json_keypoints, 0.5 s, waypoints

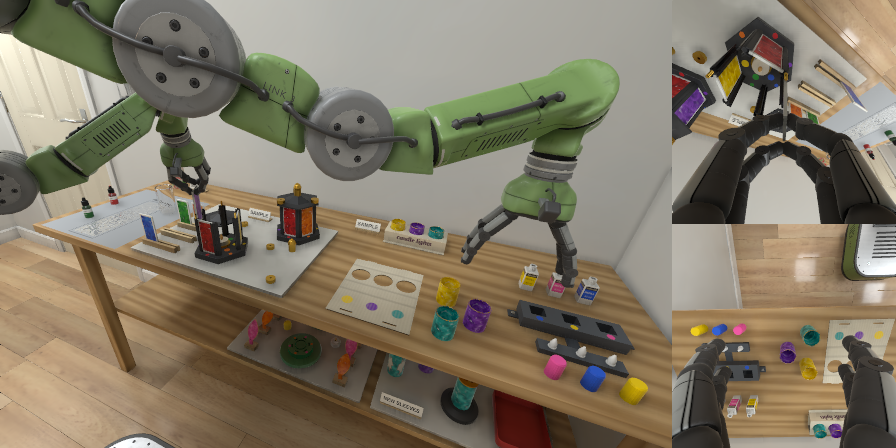R 413 -719 232, 0 0 -100, 0 100 0, 126, tips 18 -74 147, 18 74 147, -18 74 147, -18 -74 147. L 486 41 216, 38 23 -89, -51 86 0, 0, tips 18 7 146, 18 -6 146, -18 -6 145, -18 4 145. Base. Camera -96 -588 499, 84 31 -44, 37 -93 4
{"right": {"points": [413.1, -719.5, 351.9, 412.9, -792.3, 231.8, 412.9, -646.2, 232.1], "thumb": [18.4, -73.8, 146.7], "index": [18.4, 73.6, 146.7], "middle": [-18.4, 73.6, 146.7], "ring": [-18.4, -73.6, 146.7]}, "left": {"points": [440.2, 12.6, 322.9, 480.8, 49.2, 215.6, 491.1, 32.0, 215.5], "thumb": [18.3, 7.4, 146.2], "index": [18.4, -6.1, 146.4], "middle": [-18.4, -5.6, 145.3], "ring": [-18.4, 4.2, 145.5]}, "base": [0.0, 0.0, 0.000]}

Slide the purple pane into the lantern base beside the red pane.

{"right": {"points": [413.2, -719.3, 351.8, 413.1, -792.2, 231.7, 413.1, -646.1, 231.9]}, "left": {"points": [439.7, 13.1, 253.6, 480.5, 49.4, 146.3, 490.7, 32.2, 146.2], "thumb": [18.3, -14.3, 134.2], "index": [18.4, 26.1, 126.4], "middle": [-18.4, 22.2, 127.5], "ring": [-18.4, -24.1, 127.1]}, "base": [0.0, -0.1, 0.000]}
